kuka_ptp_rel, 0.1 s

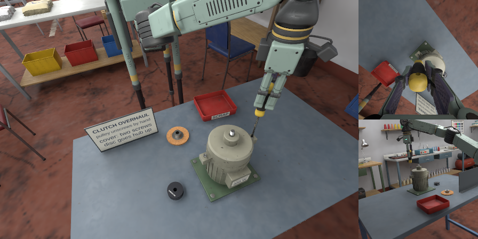R joints 13 116 -84 51 -72 110 -5, 815 168 325, 0 0 -100, 75 -67 0, 31. Torso joints 617. Base. Camera 1074 -124 628, -66 16 -74, 32 95 -8

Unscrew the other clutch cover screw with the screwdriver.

PTP_REL {A1 -0.13, A2 -0.36, A3 0.67, A4 -0.21, A5 -0.77, A6 0.46, A7 -11.90}
GRIP(21.6)
